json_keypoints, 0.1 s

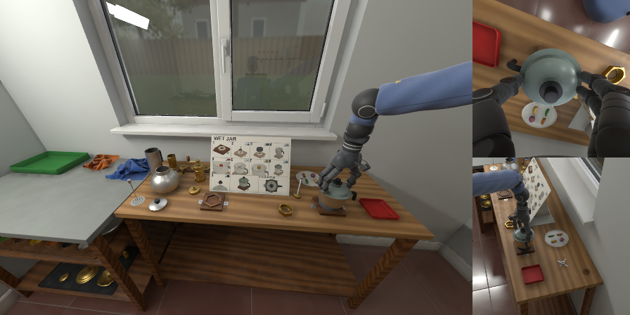R 595 -543 131, 0 0 -100, 0 100 0, 103, tips 0 -64 177, 15 61 178, -15 62 178. Base. Camera 143 -23 577, 86 -15 -49, -17 -98 0
{"arm": {"points": [595.8, -543.4, 251.2, 595.4, -604.5, 131.0, 595.4, -481.6, 131.3], "thumb": [0.0, -63.9, 176.7], "index": [15.2, 61.3, 178.1], "middle": [-15.2, 61.6, 177.8]}, "base": [0.0, 0.0, 0.000]}

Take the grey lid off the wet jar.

{"arm": {"points": [595.8, -543.1, 248.8, 595.2, -604.7, 128.8, 595.3, -481.8, 128.7], "thumb": [0.0, -63.2, 176.2], "index": [15.2, 61.8, 178.1], "middle": [-15.2, 61.8, 178.1]}}
